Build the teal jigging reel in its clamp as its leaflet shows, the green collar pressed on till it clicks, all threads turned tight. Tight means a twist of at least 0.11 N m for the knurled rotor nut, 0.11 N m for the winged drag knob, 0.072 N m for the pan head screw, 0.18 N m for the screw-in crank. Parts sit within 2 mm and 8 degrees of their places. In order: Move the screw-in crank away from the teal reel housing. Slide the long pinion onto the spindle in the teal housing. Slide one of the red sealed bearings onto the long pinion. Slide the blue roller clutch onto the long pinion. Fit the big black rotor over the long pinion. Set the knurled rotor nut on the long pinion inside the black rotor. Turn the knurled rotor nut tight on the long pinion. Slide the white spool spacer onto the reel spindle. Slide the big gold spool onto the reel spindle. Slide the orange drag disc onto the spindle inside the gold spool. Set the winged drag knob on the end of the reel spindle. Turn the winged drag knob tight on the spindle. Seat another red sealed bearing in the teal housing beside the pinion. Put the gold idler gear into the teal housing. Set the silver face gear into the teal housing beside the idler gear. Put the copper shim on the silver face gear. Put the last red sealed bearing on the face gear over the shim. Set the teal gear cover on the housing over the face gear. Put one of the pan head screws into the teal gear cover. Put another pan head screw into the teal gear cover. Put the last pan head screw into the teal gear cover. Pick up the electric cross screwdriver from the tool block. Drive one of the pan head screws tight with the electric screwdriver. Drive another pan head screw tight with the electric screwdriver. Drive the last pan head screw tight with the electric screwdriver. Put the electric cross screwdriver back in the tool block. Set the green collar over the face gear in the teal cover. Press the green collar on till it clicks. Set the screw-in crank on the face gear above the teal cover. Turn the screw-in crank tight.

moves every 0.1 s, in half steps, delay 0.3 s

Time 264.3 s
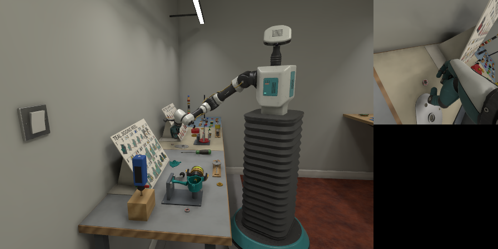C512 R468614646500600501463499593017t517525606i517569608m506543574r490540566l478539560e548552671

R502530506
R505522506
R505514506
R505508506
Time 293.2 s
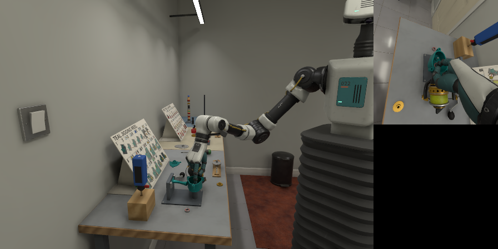C512 R510604474514597518440523423000t533578595i528611621m505540564r490537559l478538555e585569519

R499500498i500499500
hold
hold
hold
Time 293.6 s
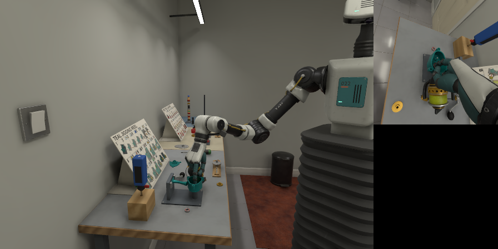C512 R509604474515597518440523423000t533578595i529610621m505540564r490537559l478538555e584569518

R503492500
R503484500
R501468502
R501456502
R500448500
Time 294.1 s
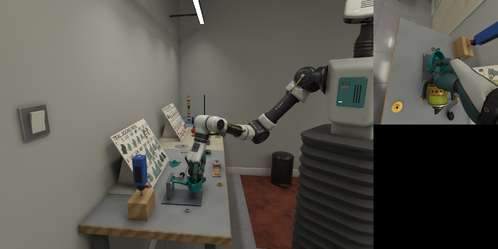C512 R509603474515597518440524423000t533578595i529609621m505540564r490537559l478538555e584569518

R498446497
R494450492
R493460488
R497478490
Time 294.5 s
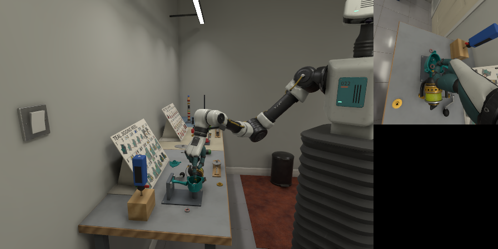C512 R508595474515597519440524423000t533578595i529609621m505540564r490537559l478538555e581566519

hold
hold
hold
Rt500498502i499500500
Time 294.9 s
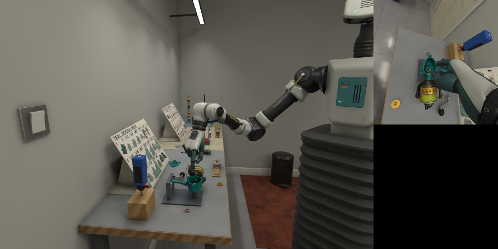C512 R507590472515597519440524423000t533578595i529609621m505540564r490537559l478538555e579565517

Rt499484516i496499501m500500501r500500501
Rt494457529i491498502m501501505l500500501
Rt489432527i491497502m501501506r500502505l500500503
Rt486432512i492497501m501502507r500501504
Rt488451499i495498501m500502505l501500502
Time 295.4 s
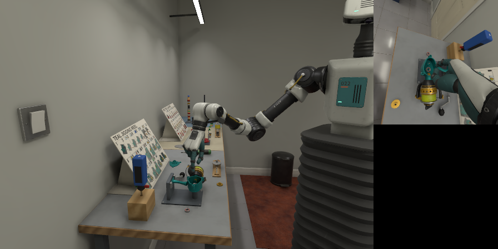C512 R507590472515597519440524423000t531560612i524609622m506541566r490537559l478538555e579565517

Rm500502504r500502503l501501503
Rr500501502l501501501
Rl500501501
R506496501500504500500t499510501i499487502r500501501
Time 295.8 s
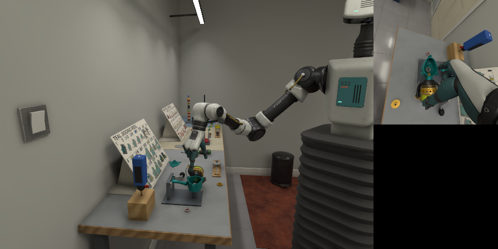C512 R507590472515597519440524423069t516491624i516606623m506543573r490539564l479538558e579565517

R521498504502518503500t499511501i499482499
R537502509502530506500t500513500i500485496
R550504512502538506500t500510495i500487485
R551504517502540506500t500511489i501489485
